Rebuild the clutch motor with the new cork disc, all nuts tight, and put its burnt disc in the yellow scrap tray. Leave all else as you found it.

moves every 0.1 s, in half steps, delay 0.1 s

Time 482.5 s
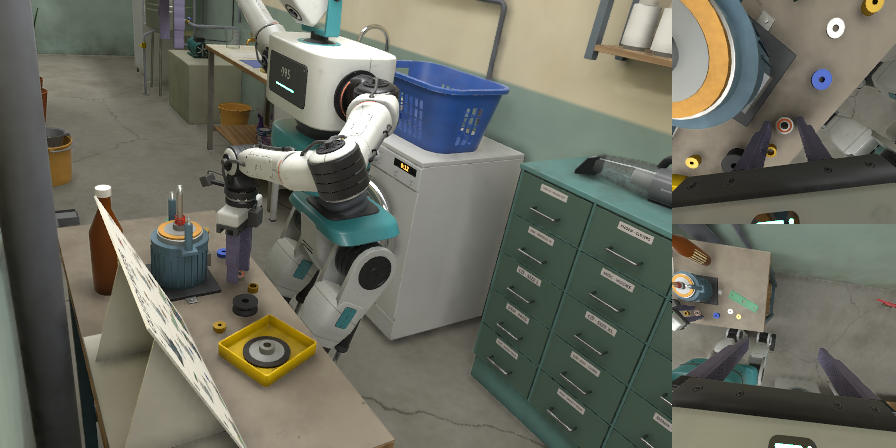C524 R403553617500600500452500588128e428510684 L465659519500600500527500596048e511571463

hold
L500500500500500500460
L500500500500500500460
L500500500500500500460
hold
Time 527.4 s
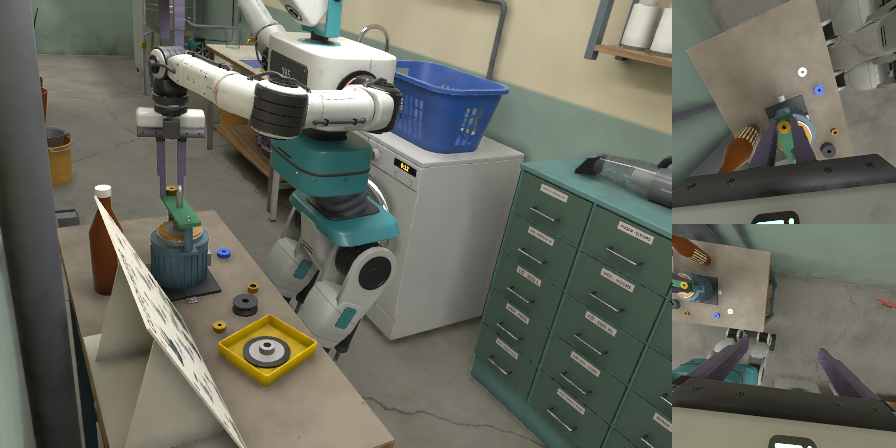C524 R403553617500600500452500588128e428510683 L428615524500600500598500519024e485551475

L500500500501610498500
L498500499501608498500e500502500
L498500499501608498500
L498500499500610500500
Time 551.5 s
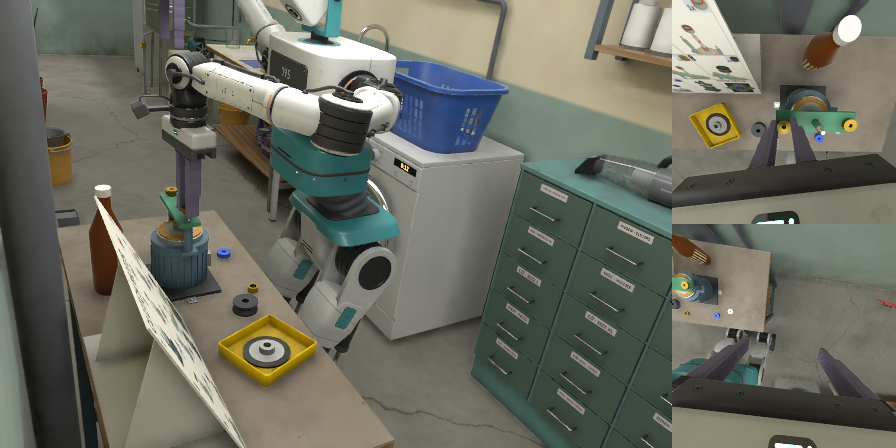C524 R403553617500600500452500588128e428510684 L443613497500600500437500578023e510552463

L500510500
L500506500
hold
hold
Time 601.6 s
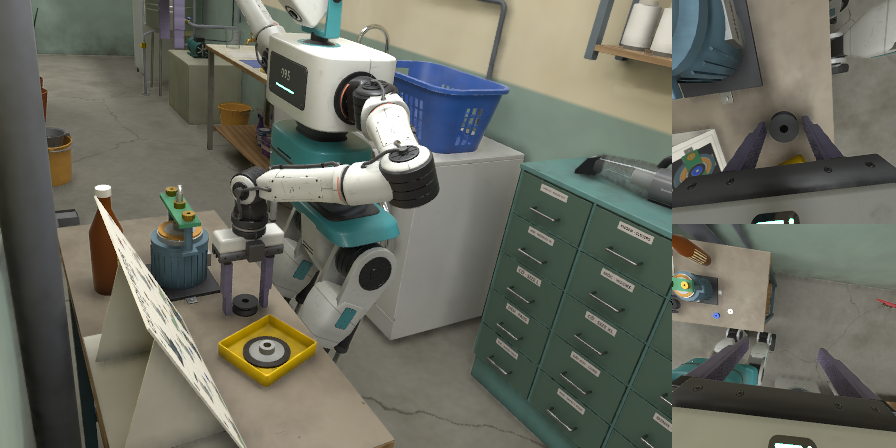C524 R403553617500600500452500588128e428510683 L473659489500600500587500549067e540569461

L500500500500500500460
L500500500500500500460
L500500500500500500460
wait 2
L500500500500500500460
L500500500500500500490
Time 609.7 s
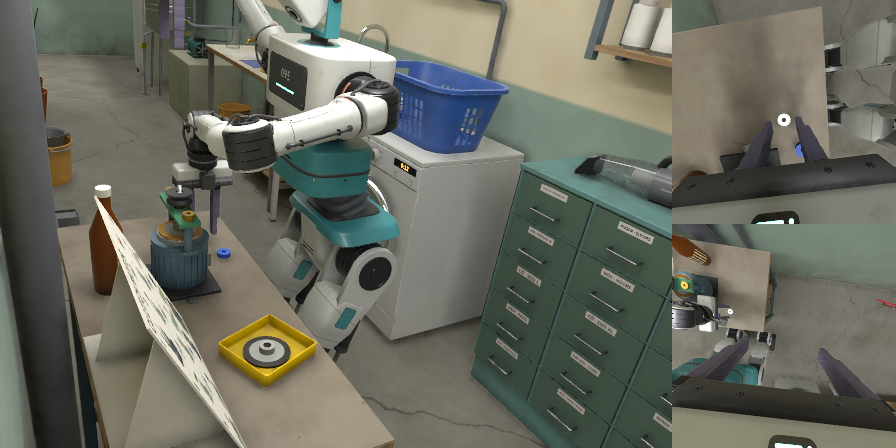C524 R403553617500600500452500588128e428511683 L438652552500600500587500549042e472572487

hold
L500516500
L500534500
L500536500
L500528500
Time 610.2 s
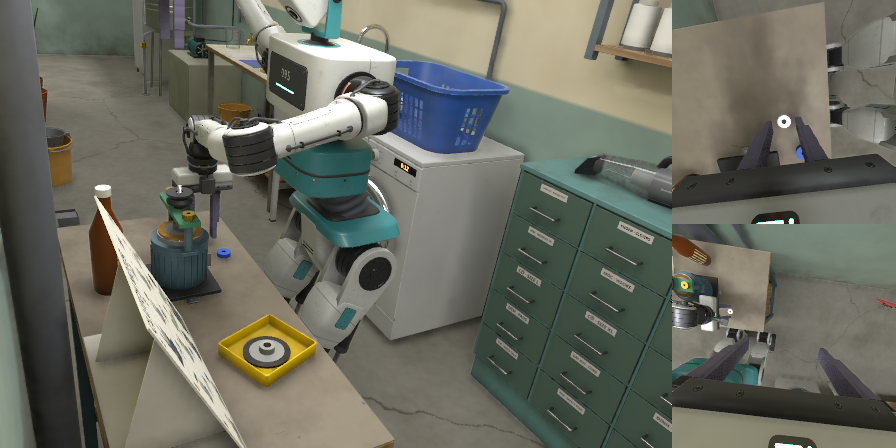C524 R403553617500600500452500588128e428511683 L438656552500600500587500549042e473574487

L499516502
hold
L500502500
L500502500500500500460
L500502500500500500460
L500502500500500500460
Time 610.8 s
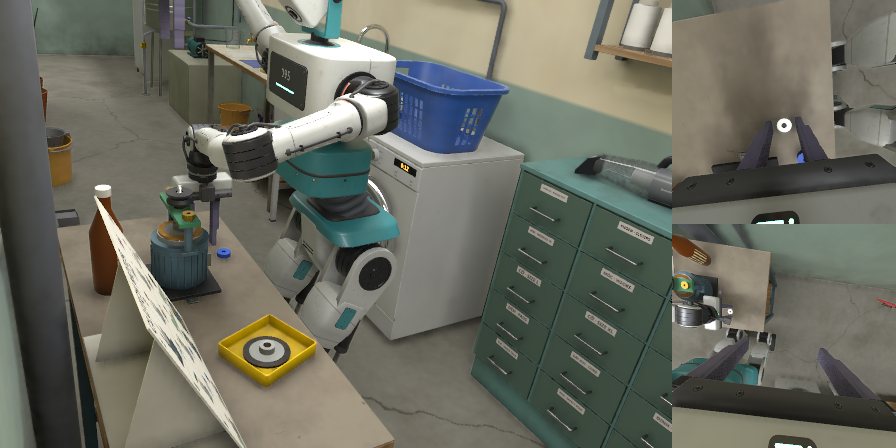C524 R403553617500600500452500588128e428511683 L438659552500600500587500549042e473576488

hold
L501502498500500500474
hold
hold
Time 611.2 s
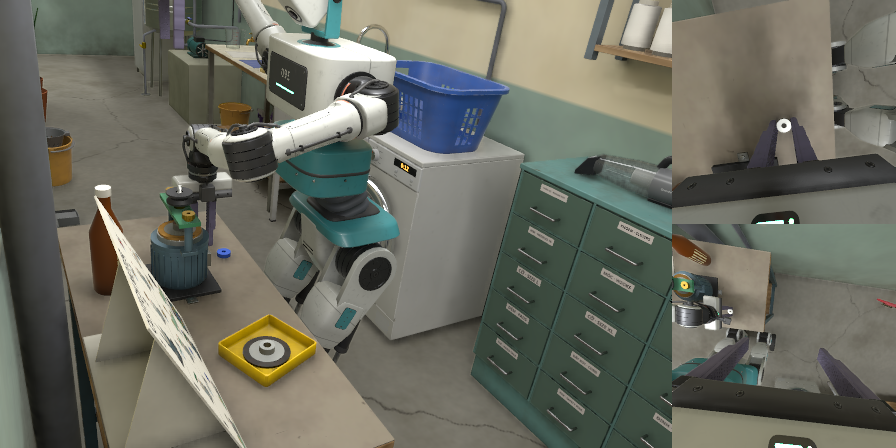C524 R403553617500600500452500588128e428511683 L437659552500600500587500549025e473576488

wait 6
L500486500
L501466498e498474496
L500446497500496500500
L499432494500492500500
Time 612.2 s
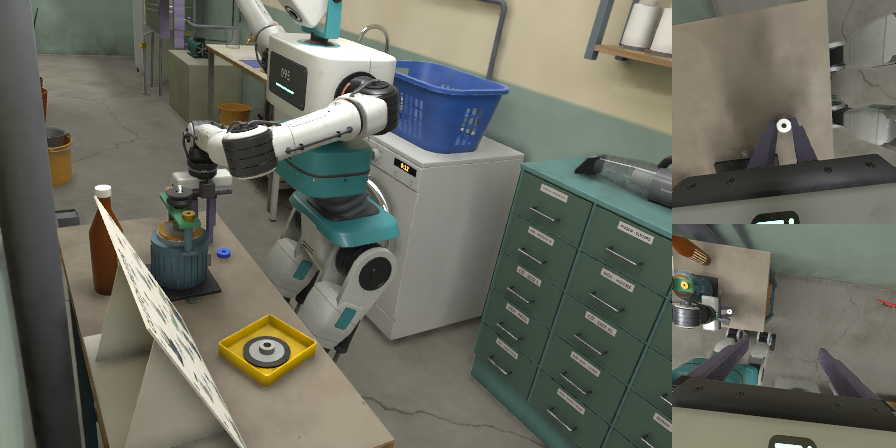C524 R403553617500600500452500588128e428510683 L438654552500600500587500549025e473571487

L499418487498486499500
L499408482500480497500
L498404476501478498500
L499404474500476500500
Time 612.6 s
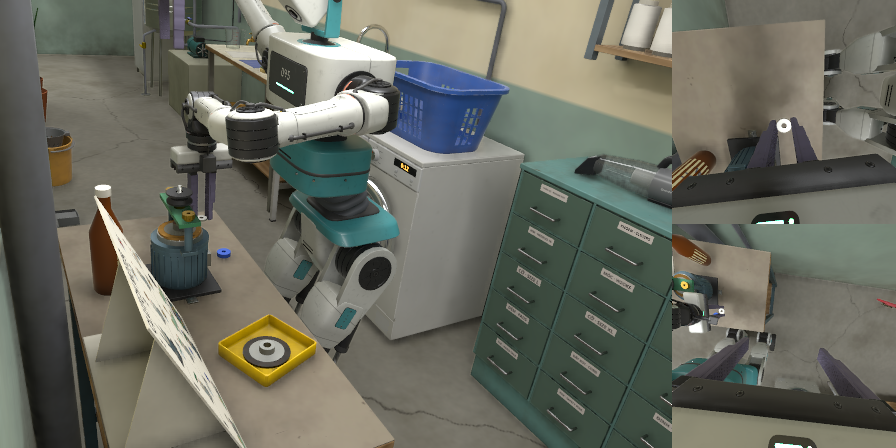C524 R403553617500600500452500588128e428510683 L437638550500600500582500558025e474564484

L499406467500474500500e519448484
L498410459498474499500e528446478
L496418448498474499500
L496424438501474498500
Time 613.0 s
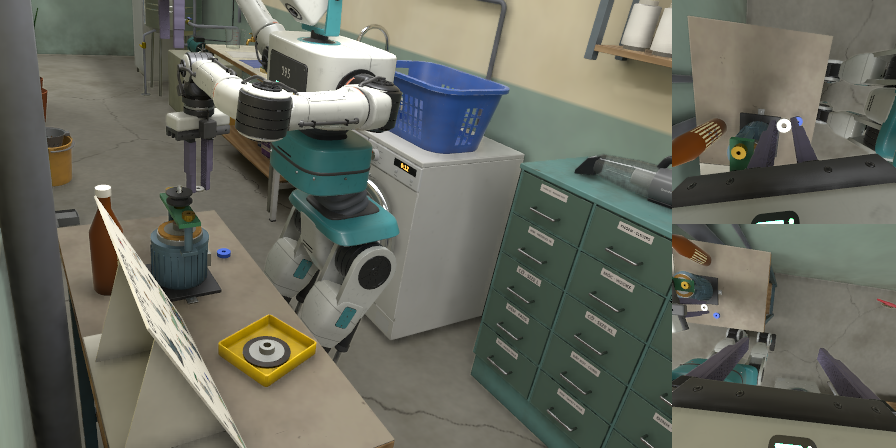C524 R403553617500600500452500588128e428510684 L437617542499600500569500572025e479553480

L494432426500472500500
L496446418498472499500
L495458412498474499500
L495470412500476500500
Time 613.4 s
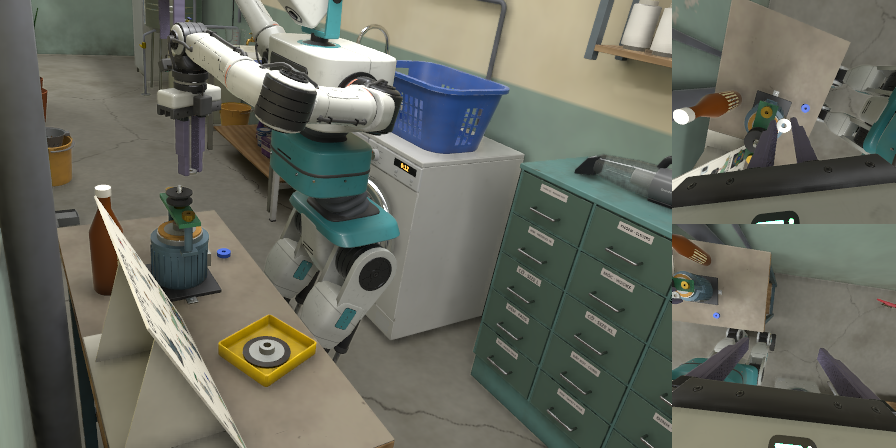C524 R403553617500600500452500588128e428511683 L436601524500600500550500586025e491547472

L496500430500482500500
L497524456497490500500
L498524479497496500500e509504494
hold
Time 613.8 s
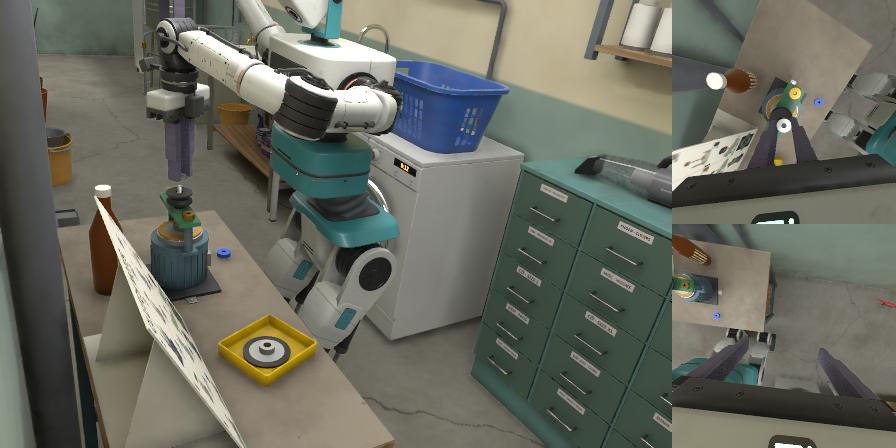C524 R403553616500600500452500588128e428511683 L435602511500600500540500592025e496548469

hold
hold
L499504502
L499508502
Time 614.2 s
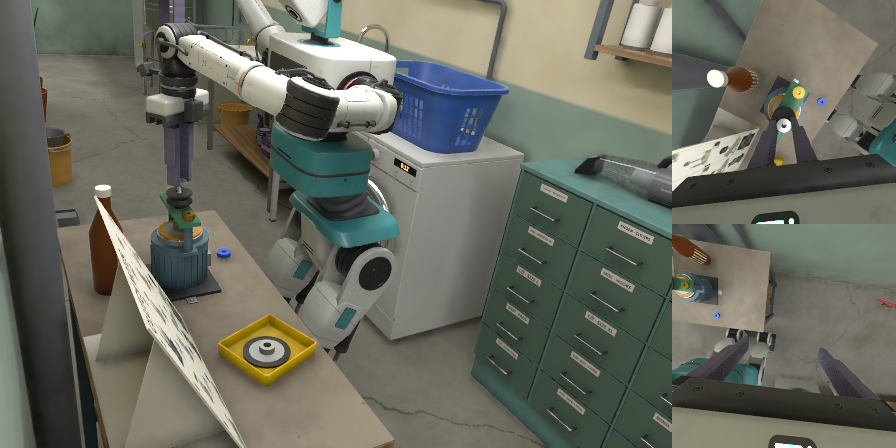C524 R403553617500600500452500588128e428510683 L435602511500600500540500592025e496548469

L500510500
L500510500
L500506500
L500502500
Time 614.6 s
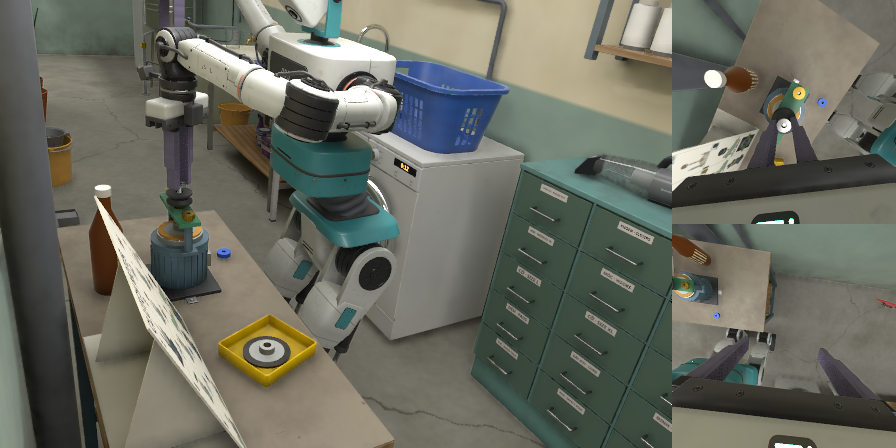C524 R403553617500600500452500588128e428510683 L435604511500600500540500592025e496549469

hold
hold
L500506500
L500512500
L500514500
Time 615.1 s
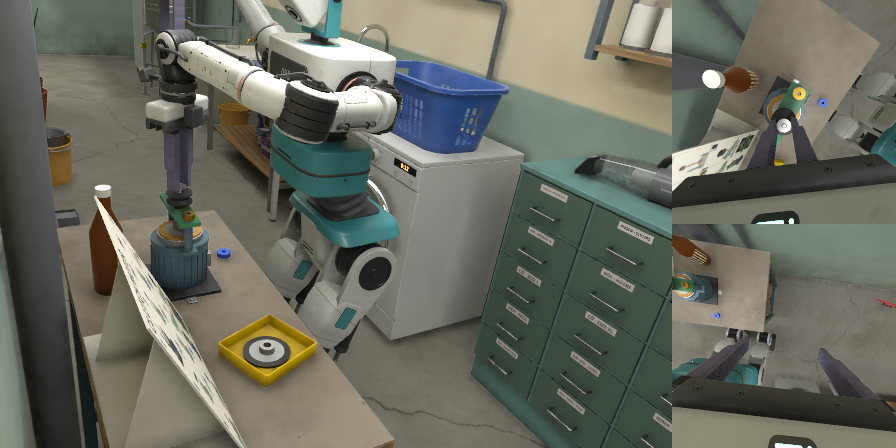C524 R403553617500600500452500588128e428510683 L435606511500600500540500592025e496550469

L500512500
L500508500
hold
hold
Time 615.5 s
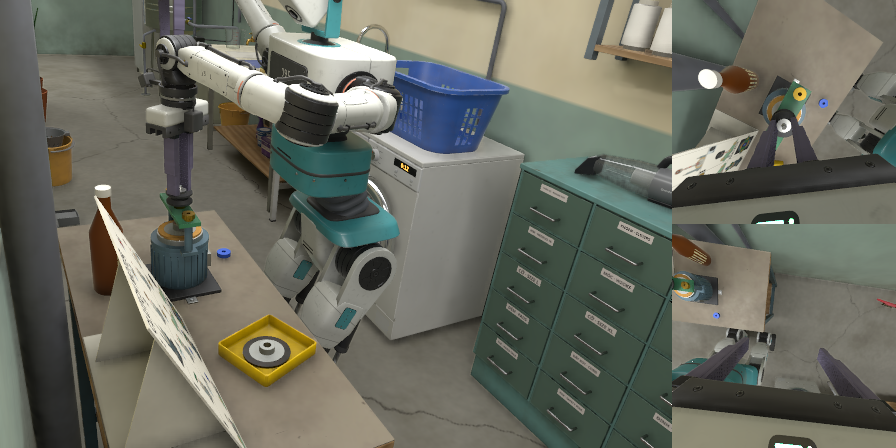C524 R403553617500600500452500588128e428510683 L435607511500600500540500592025e496551469

L500502500500500500516
hold
hold
hold
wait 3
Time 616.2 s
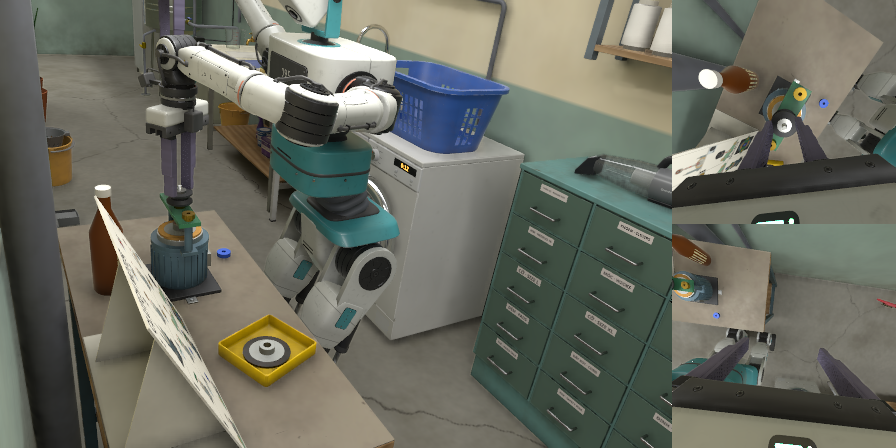C524 R403553617500600500452500588128e428510683 L435607511500600500540500592041e496551469

hold
L500490500
L503478502500500500506
L508462513500496500500
L516458529500492500500
L530476554500484500500
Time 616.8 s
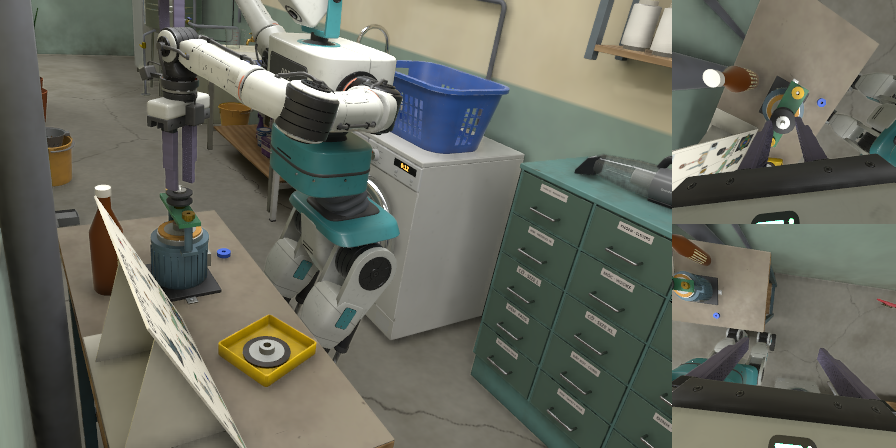C524 R403553617500600500452500588128e428510683 L436602513500600500538500593043e496547469

L543502573500478500500e489484509
L547524579501472498500
L543540573501470498500
L537560561501470498500
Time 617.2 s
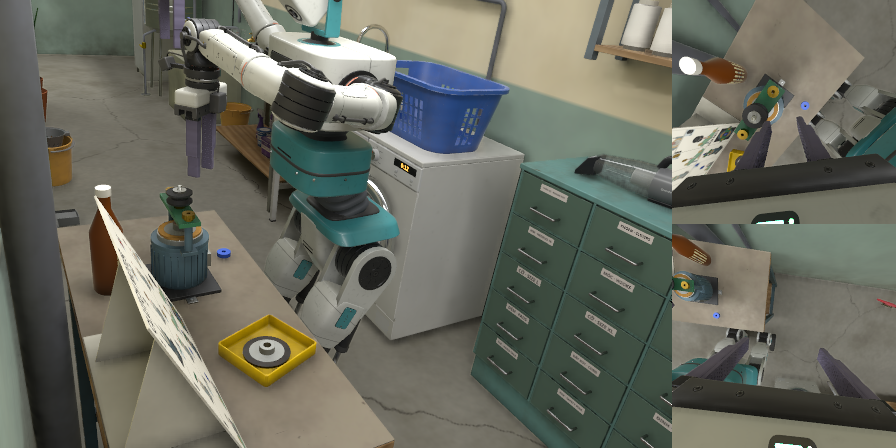C524 R404553617500600500452500588128e428510683 L444602526500600500523500597047e494545471

L531574550501470498500
L523584536500470500500
L514590525502472501500
L508594516502476501500e490542503
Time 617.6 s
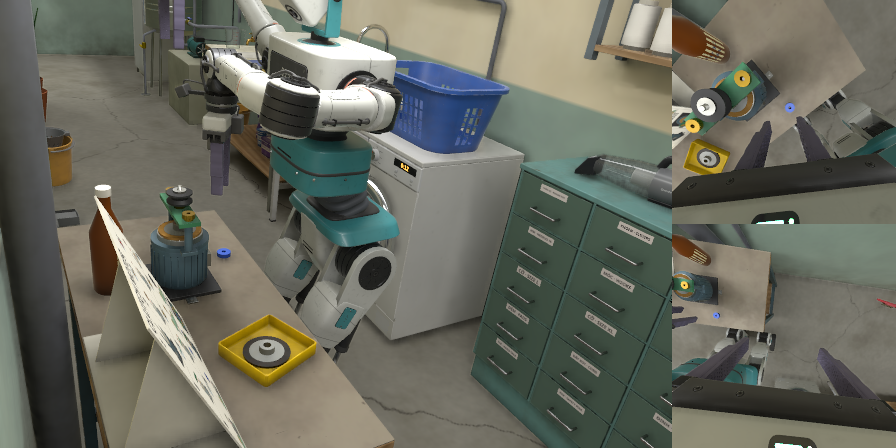C524 R403553617500600500452500588128e428510683 L451618537500600499501501600047e488551473

Re503500500 L506596509500476500500
L504592508500478500500
L502588507502482501500
L503578502502488501500
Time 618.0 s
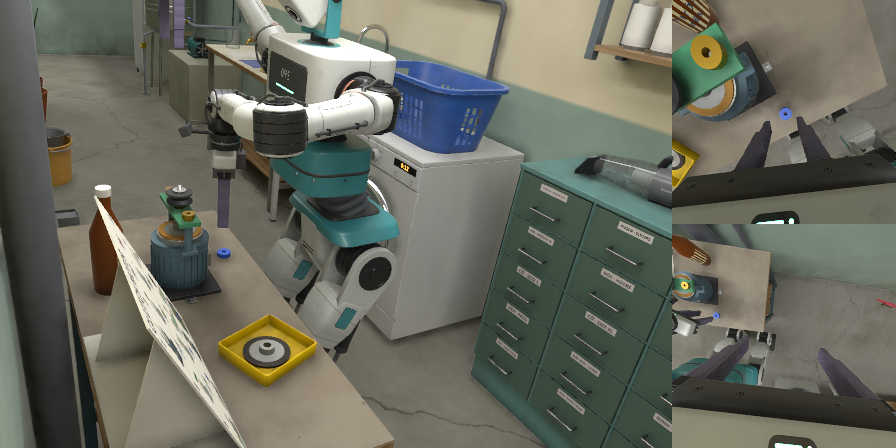C524 R403553616500600500452500588128e428510683 L452638540500600499482501598047e486560474

L502558501500492500500
L502532501
hold
hold
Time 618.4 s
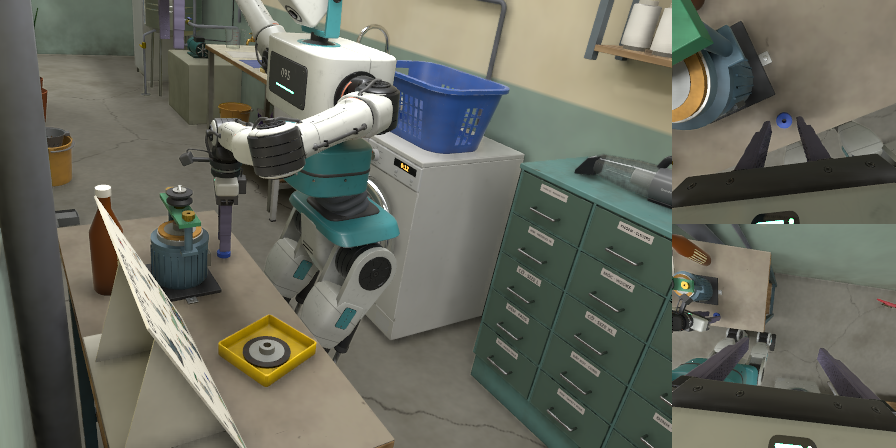C524 R403553617500600500452500588128e428510683 L453652541500600500476500597047e485569475

hold
hold
L498516499
L498532499
L500534500
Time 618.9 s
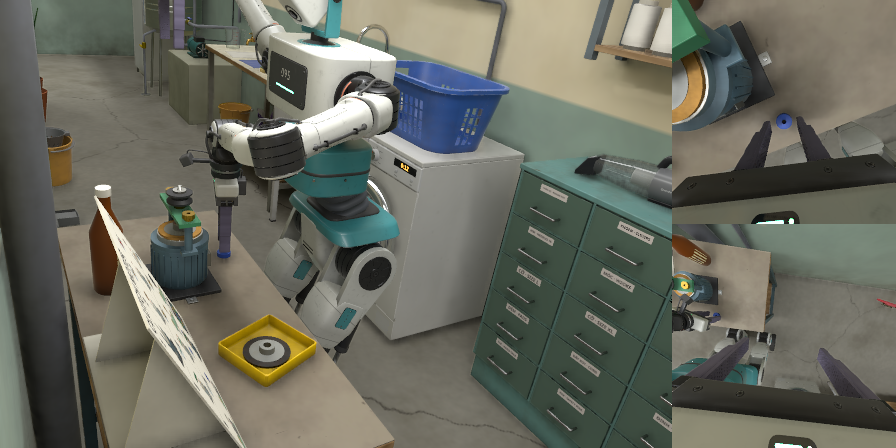C524 R403553617500600500452500588128e428510683 L453653541500600500476500597047e485569475

L500526500
L500514500
hold
hold
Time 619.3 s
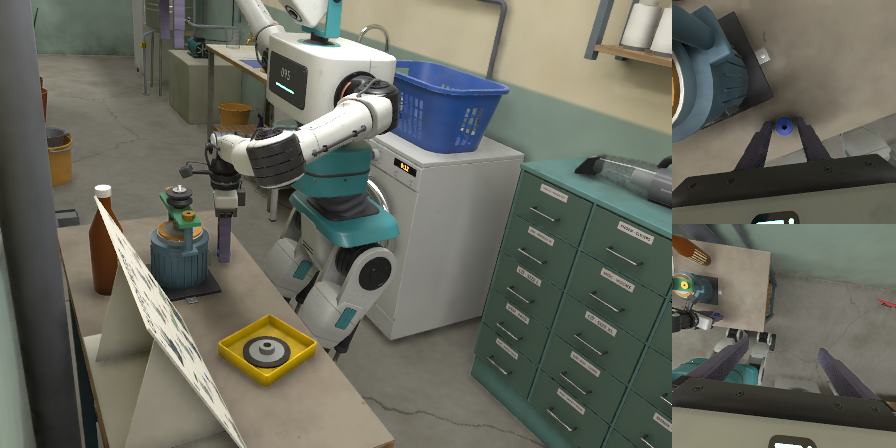C524 R403553617500600500452500588128e428510683 L453659541500600500476500597047e485573476

L502500501500500500460
L500500500500500500460
L500500500500500500460
hold
L500500500500500500461
hold
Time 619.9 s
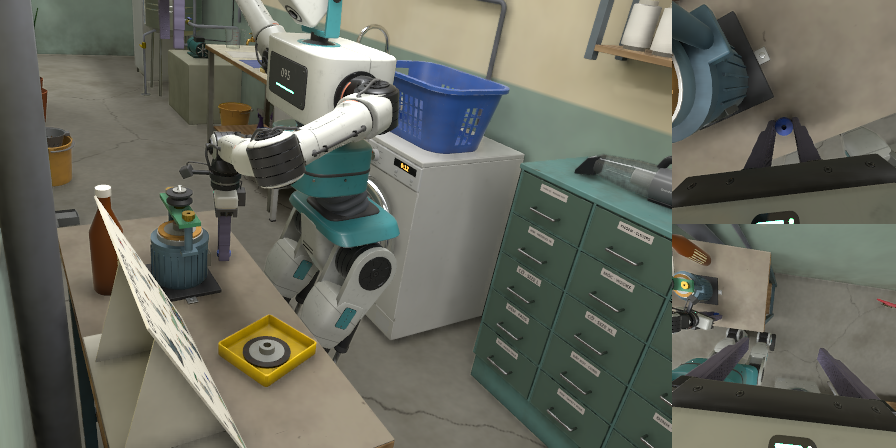C524 R403553617500600500452500588128e428510683 L453659541500600500476500597030e485573476

hold
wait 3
L500484500
L500466500
L497448498500496500500
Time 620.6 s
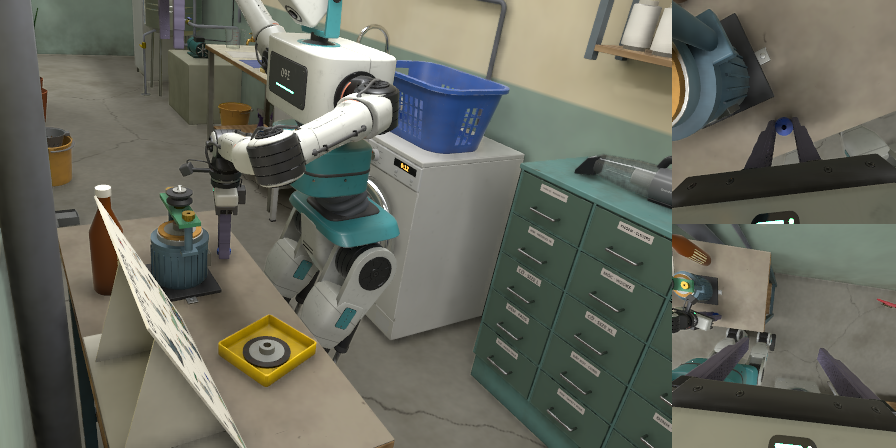C524 R403553617500600500452500588128e428510683 L453656541500600500476500597030e485572475

L496434492500490500500
L492424484500478500500
L486420478500468500500e514452488
L486418475501466498500
